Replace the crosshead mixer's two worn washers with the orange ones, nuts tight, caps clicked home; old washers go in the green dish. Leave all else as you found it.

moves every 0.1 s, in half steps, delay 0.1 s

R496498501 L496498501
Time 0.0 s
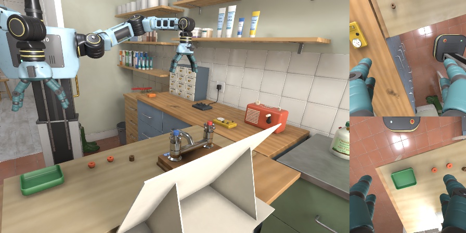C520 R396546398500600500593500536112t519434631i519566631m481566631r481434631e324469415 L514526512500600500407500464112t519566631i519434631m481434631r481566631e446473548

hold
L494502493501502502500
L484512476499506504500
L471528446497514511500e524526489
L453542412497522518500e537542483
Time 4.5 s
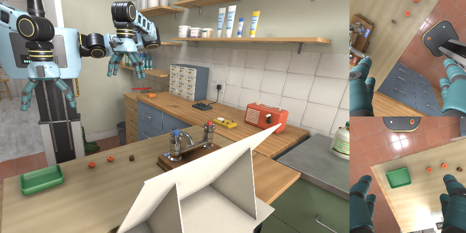C520 R404546400500600500592500539112t519434631i519566631m481566631r481434631e331469415 L455526446500600500405500531112t519566631i519434631m481434631r481566631e471489518

B514542529
L501500504 B516547533
B517552536
B519556539
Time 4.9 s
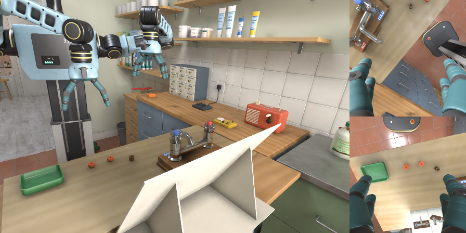C520 R432546407500600500589500546112t519434631i519566631m481566631r481434631e355469415 L479526457500600500403500523112t519566631i519434631m481434631r481566631e486489529

B520560541
B520562542
B520563543
B521563543
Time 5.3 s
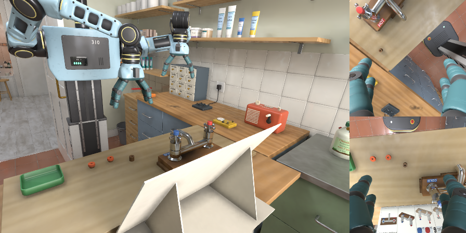C520 R468546420500600500583500556112t519434631i519566631m481566631r481434631e390469420 L510527475500600500401500511112t519566631i519434631m481434631r481566631e507489548

B521562543
B520560541
B519557539
B518554536
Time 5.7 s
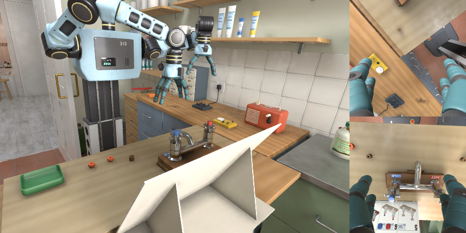C520 R503546439500600500575500566112t519434631i519566631m481566631r481434631e426469428 L538527498500600500400500499112t519566631i519434631m481434631r481566631e527489570

B516549533
B514543530
B512536526
B510529520
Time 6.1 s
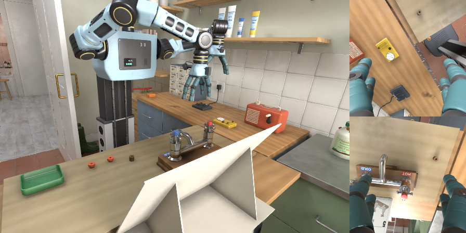C520 R529546456499600500569500572112t519434631i519566631m481566631r481434631e453469438 L558527518500600500400500490112t519566631i519434631m481434631r481566631e541489589

B508522515
B505514510
B503507505
hold
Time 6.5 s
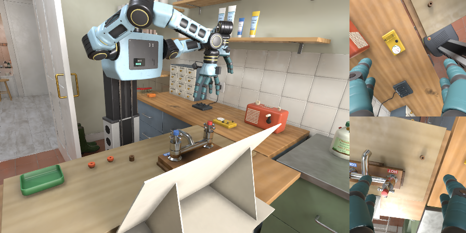C520 R539546463499600500566500575112t519434631i519566631m481566631r481434631e466469444 L565527527500600500401500486112t519566631i519434631m481434631r481566631e547489599

hold
hold
hold
hold
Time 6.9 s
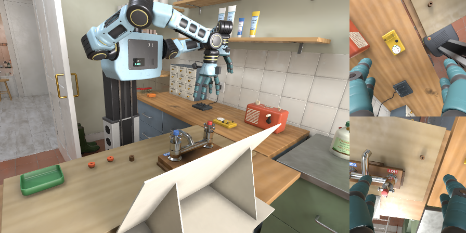C520 R539546463500600500566500575112t519434631i519566631m481566631r481434631e467469445 L565526527500600500401500486112t519566631i519434631m481434631r481566631e548489599

hold
hold
hold
hold
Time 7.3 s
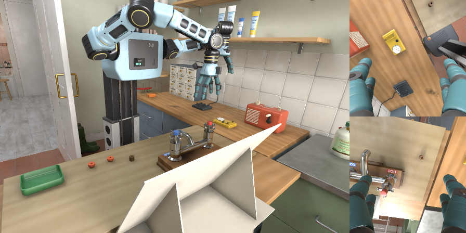C520 R539546463500600500566500575112t519434631i519566631m481566631r481434631e468469445 L566527527500600500401500486112t519566631i519434631m481434631r481566631e548489599

R496504499 L496502499
R496516501e502522501 L498516501e500516500
R498534501e502540501 L498536501e502536499
R498552501e502556501 L498552501e500552500
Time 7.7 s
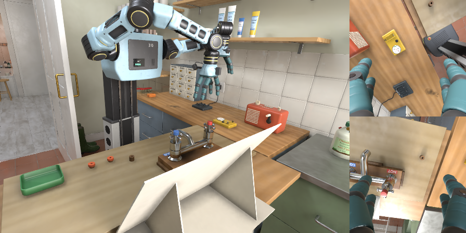C520 R539548463500600500566500575112t519434631i519566631m481566631r481434631e468470445 L565528527500600500401500486112t519566631i519434631m481434631r481566631e548490599

R498562499e504562501 L496562499e500558500
R496566499e504562501 L496564499e500560500
R496560499e502560501 L496558499e500558500
R496548501e501556502 L496548501e501554498
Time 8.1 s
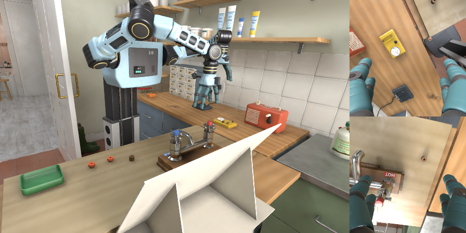C520 R539558463500600500566500575112t519434631i519566631m481566631r481434631e468479445 L565539527500600500401500486112t519566631i519434631m481434631r481566631e548499599

R496532501e501544502 L496532501e501542498
R496514501
hold
hold
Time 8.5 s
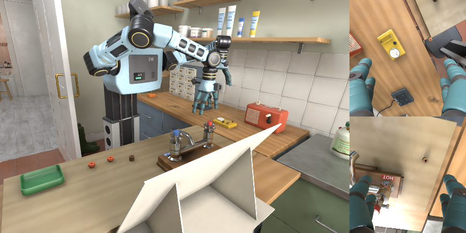C520 R539563464500600500566500575112t519434631i519566631m481566631r481434631e468486445 L565544527500600500401500486112t519566631i519434631m481434631r481566631e548507599

hold
hold
hold
R490498488t500502500i500498500m500498500r500502500 L494500487500504500500t500498500i500503500m500503500r500498500
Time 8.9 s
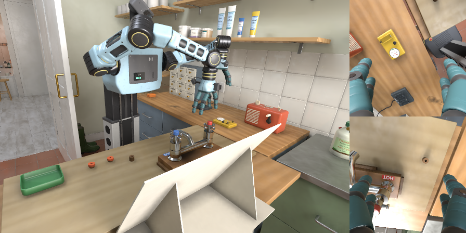C520 R539563463500600500566500575112t519434631i519566631m481566631r481434631e468486445 L565544527500600500401500486112t519566631i519434631m481434631r481566631e548507599

R480496477500502500500t500512500i500488500m500488500r500512500 L489502472500508500500t500488500i500512500m500512500r500488500
R468494455500504500500 L479508446500518500500t500488500i500512500m500512500r500488500
R456492436500506500500t500511500i500489500m500489500r500511500 L472512423500524500500t500489500i500511500m500511500r500489500
R442490413500508500500t500511499i500490499m500490499r500510499 L467518397500534500500t500489500i500511500m500511500r500489500
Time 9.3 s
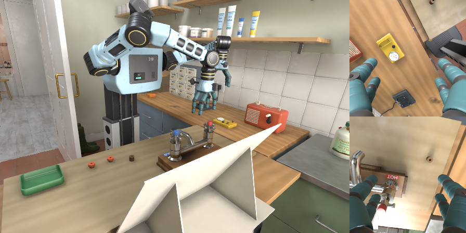C520 R536563459500600500567500574094t519445631i519556632m481556632r481444632e465485442 L564545522500600500400500492094t519555631i519444631m481444631r481556631e549505596

R429490396500510500500t500511500i500489500m500489500r500511500 L461520376500540500500t500489500i500511500m500511500r500489500e529450395
R421490384500512500500t500511500i500489500m500489500r500511500 L457524363498546499500t500489500i500511500m500511500r500489500e525452375
R415490377500512500500t500512500i500488500m500488500r500512500 L452526354498548499500t500489500i500511500m500511500r500489500e518458365
R415492377500512500500t500512500i500489500m500489500r500511500 L451528352498550499500t500489500i500511500m500511500r500489500e511474357
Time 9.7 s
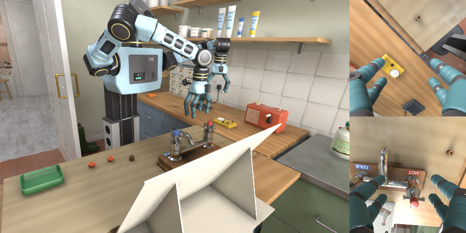C520 R525561442501600500571499570070t519458631i519544631m481544631r481456631e455481432 L558549501500600501401500516070t519542631i519456631m481456631r481544631e554497580

R416494381501512502500t500511500i500489500m500489500r500511500e418512435 L451528352498550501500t500489500i500511500m500511500r500489500e503488351
R423498390499512502500t500505500i500490500m500490500r500510500e423532431 L453530351496550501500t500495500i500510500m500510500r500490500e493500352
R432502399499510502500t500504500i500495500m500495500r500505500e428546434 L453530351496550501500t500496500i500505500m500505500r500495500e482510351
R443508415499508502500e442546446 L454532353496550499500i500501499m500501499r500499499e471518354
